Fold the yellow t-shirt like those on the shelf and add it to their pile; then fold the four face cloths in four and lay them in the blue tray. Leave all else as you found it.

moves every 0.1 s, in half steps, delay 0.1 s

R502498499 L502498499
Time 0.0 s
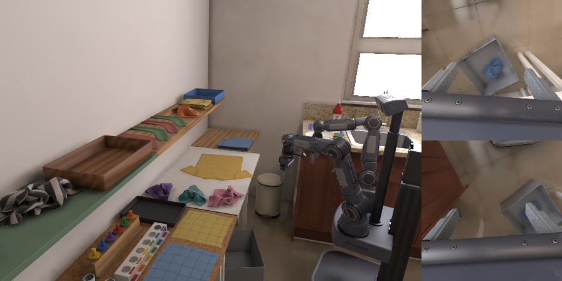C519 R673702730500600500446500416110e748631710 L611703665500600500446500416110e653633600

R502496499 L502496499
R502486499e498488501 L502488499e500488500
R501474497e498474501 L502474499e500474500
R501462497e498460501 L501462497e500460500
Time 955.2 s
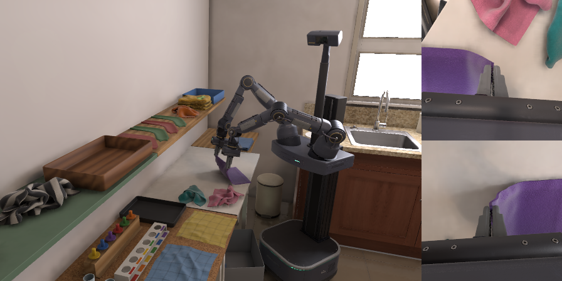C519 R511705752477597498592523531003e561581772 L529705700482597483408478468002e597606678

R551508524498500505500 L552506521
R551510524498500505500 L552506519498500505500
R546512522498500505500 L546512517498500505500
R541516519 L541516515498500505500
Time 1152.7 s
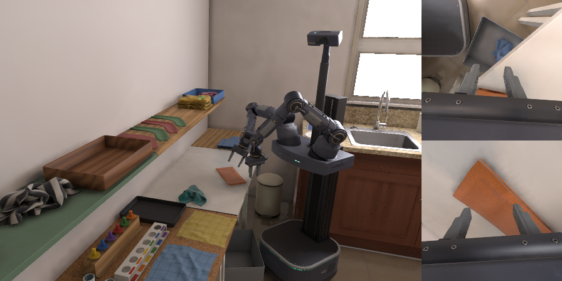C519 R541720750457589486580531449074e579641830 L565707670500600500411500455045e611588648

R495500472480536498506e474510481 L488494394500492500505
R495500472480536498500e474510479 L489494392500492500500
R496502471481536497507e468506477 L489494392500494500505
R497502473481536497500e468502477 L489494394498494501500
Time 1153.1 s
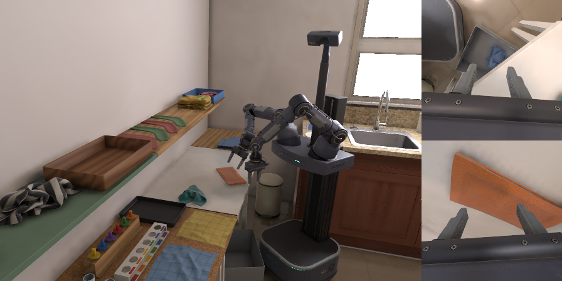C519 R539721744454588485562519424088e573643826 L562706646500600500413501451055e615590635

R497500473481534497506e475512478 L491494419498494501500
R495500474480534498500e476510473 L497496458
R495500472480536498506e470506471
R495500474480536498500e470502471
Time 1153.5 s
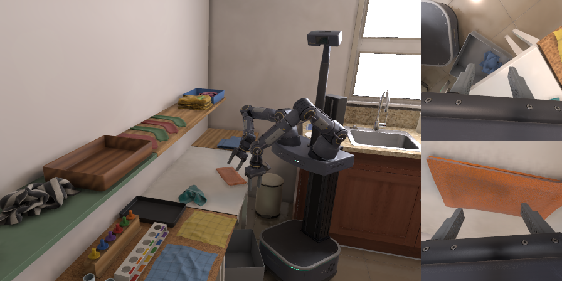C519 R538722739452587485544508411099e568644821 L561705635500600500414500448055e617592630

R492516477484530498500e478522474
R484542483e488540483
R483554490e493542483
R492542497e495524487
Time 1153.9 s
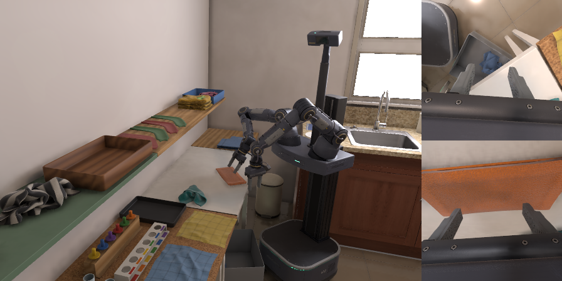C519 R535729735451586485529500404100e565650817 L561706635500600500414500448055e617592630

R499524498e491504489
R502512499e487488490
R503506501e490488491 L502500499
R503504501
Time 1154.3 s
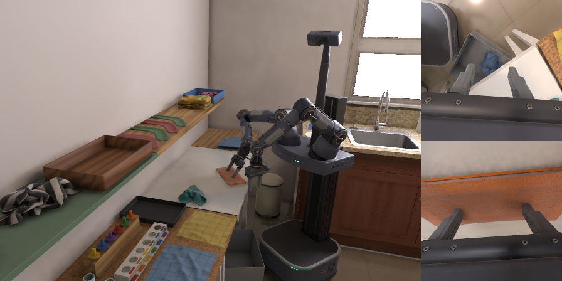C519 R534732735451586485529500404100e563649815 L561705635500600500414500448055e617592631

hold
hold
R502502499
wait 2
R503502501500500500496
hold
R503502501500500500496
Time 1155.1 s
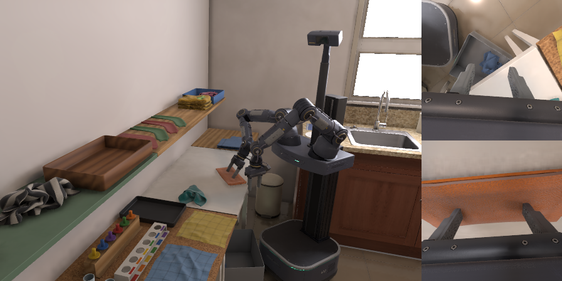C519 R534733735450585485529500404100e563650815 L561706635500600500414500448055e617592630

hold
hold
hold
R502502499500500500495
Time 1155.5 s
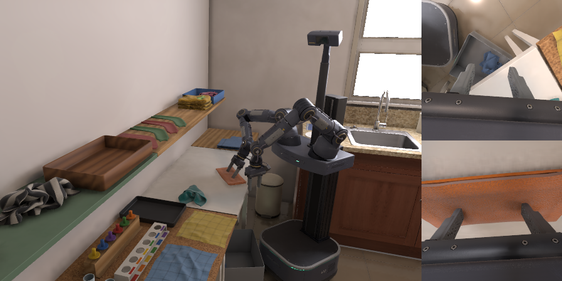C519 R534733735450585485529500404096e563650815 L561706635500600500414500448055e617592630

hold
hold
hold
R503502501501500497496
hold
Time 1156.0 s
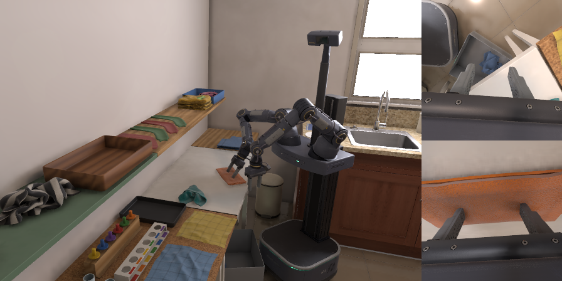C519 R534733735450585485529500404087e563650815 L561706635500600500414500448055e617592630

hold
hold
R503502501500502500496
hold
